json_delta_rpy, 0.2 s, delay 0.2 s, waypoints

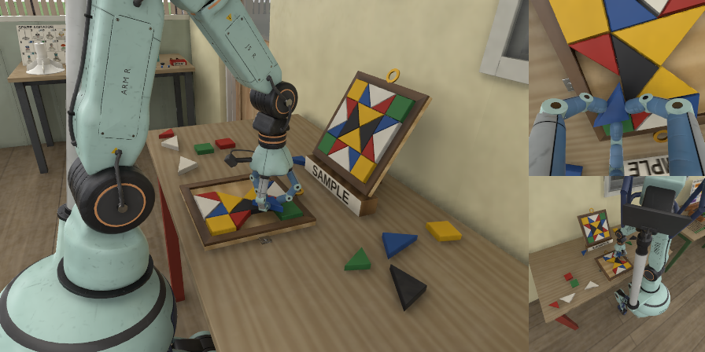R 290 57 864, 0 -1 -100, 70 71 -1, 28, tips 0 -23 133, 19 10 132, -19 10 131. Base. Camera -18 -606 1323, 36 81 -47, 92 -39 2

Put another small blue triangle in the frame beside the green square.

{"arm": {"position": {"x": -1.6, "y": -0.8, "z": -1.0}, "rotation": {"roll": 0.5, "pitch": 0.1, "yaw": 0.0}, "grip": 0.09, "thumb": {"thumb_x": 0.0, "thumb_y": 5.0, "thumb_z": -2.3}, "index": {"index_x": -5.5, "index_y": -4.3, "index_z": -3.3}, "middle": {"middle_x": 5.6, "middle_y": -4.3, "middle_z": -3.6}}, "base": {"forward": 0.0, "left": -0.3, "turn_left": 0.0}}
